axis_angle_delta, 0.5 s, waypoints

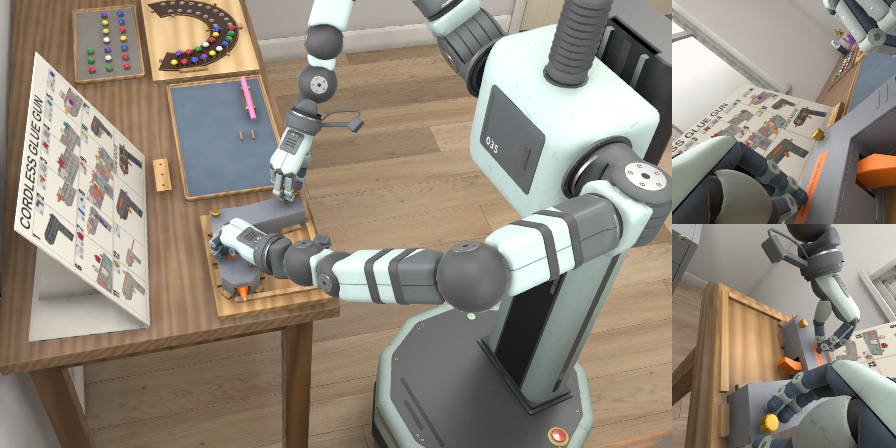R 413 -213 68, -1 0 -100, 84 55 -1, 21, tips 12 23 105, 20 56 106, 5 57 105, -8 34 55. L 569 -131 62, 25 -45 -86, -40 76 -51, 0, tips 10 -41 102, 18 -39 104, 3 -43 106, -11 -42 102. Base. Camera 834 740 1096, -32 -60 -73, -90 43 4

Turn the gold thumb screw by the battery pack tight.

right position: 0.2 0.0 -0.1; rotation: 0.00 0.00 1.00 64.4; gripper: 2.2; thumb: 0.0 0.0 0.0; middle: 0.0 0.1 0.0; ring: 0.0 0.0 0.0
left position: -0.1 0.1 -1.2; rotation: 0.66 0.75 -0.08 1.2; gripper: 0.0; thumb: 0.2 -0.1 0.0; index: -0.1 0.4 -0.2; middle: 0.0 0.4 -0.1; ring: 0.0 0.0 0.0
base: 0.0 0.0 0.0
